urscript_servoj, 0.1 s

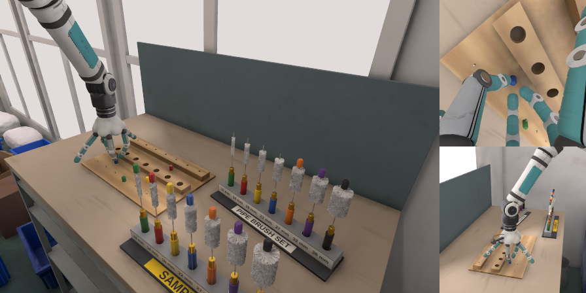R joints -46 56 90 0 34 118, 459 413 45, 0 0 -100, 30 -95 0, 21, tips 0 -18 146, 113 -37 129, 11 15 147, -11 15 147, -113 -37 129. Torso joints 841. Base. Camera 288 -454 517, 52 71 -47, 81 -58 2
servoj([-0.8012, 0.9774, 1.5747, 0.0020, 0.5864, 2.0648])
rq_move(222)
set_thumb([0.000, -0.018, 0.146])
set_index([0.113, -0.037, 0.129])
set_middle([0.011, 0.015, 0.147])
set_ring([-0.011, 0.015, 0.147])
set_little([-0.113, -0.037, 0.129])
set_torso([0.841])
set_base([0.000, 0.000, 0.0000])

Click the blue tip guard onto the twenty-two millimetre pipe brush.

servoj([-0.8000, 1.0145, 1.5544, 0.0015, 0.5684, 2.0650])
rq_move(238)
set_thumb([0.000, -0.014, 0.147])
set_middle([0.007, 0.010, 0.146])
set_ring([-0.008, 0.010, 0.147])
set_base([0.000, 0.000, -0.0001])
